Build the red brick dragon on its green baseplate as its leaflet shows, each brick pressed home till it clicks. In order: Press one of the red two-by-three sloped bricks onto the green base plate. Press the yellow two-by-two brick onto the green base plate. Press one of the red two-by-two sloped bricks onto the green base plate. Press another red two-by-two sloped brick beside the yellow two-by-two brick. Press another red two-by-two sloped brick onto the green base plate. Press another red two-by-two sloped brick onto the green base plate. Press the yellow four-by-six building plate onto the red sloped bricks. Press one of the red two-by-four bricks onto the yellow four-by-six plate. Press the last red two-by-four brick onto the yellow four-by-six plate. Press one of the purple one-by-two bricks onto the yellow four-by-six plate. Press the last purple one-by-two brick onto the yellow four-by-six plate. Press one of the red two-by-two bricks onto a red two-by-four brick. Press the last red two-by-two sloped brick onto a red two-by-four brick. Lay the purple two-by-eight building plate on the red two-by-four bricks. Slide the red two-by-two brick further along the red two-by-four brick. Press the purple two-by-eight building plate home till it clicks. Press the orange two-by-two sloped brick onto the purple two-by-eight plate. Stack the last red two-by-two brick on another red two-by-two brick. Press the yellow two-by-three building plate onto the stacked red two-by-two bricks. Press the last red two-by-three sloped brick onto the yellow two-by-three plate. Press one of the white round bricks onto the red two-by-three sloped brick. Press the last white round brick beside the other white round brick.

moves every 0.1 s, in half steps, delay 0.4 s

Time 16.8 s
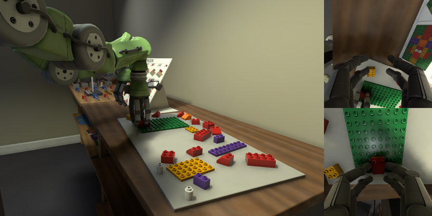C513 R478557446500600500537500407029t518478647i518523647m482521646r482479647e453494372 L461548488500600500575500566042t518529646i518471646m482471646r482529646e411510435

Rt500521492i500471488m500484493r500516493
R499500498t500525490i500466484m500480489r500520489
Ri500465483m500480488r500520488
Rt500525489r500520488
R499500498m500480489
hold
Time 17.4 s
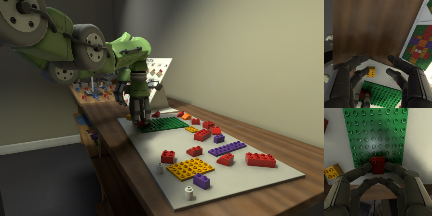C513 R478557445500600500537500407025t518480646i518521646m482506642r482495642e453494372 L461548488500600500575500566042t518529646i518471646m482471646r482529646e411510435

R499504498
R499508496
R495520493
R492532490
R491542486
R490550484
R491544486
R493542486
R495530487
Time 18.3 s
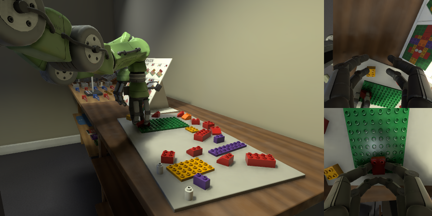C513 R478558446501600502537501407025t518481645i518522645m482505642r482495642e452495372 L461548488500600500575500566042t518529646i518471646m482471646r482529646e411510436

R497518491
R500508494
R501500496
R501500496
hold
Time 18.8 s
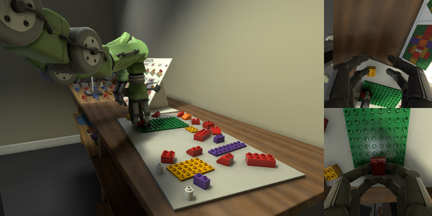C513 R477559446502600503537502407025t519481645i518522645m482505642r482495642e452496371 L461548488500600500575500566042t518529646i518471646m482471646r482529646e411510436

hold
R499500496
R499498496t500518493i500472489m500485492r500516492
Rt500506498i500490497m500494497r500506497
R499496498t500499500i500501500m500501500r500499500
Rt500499500m500501500
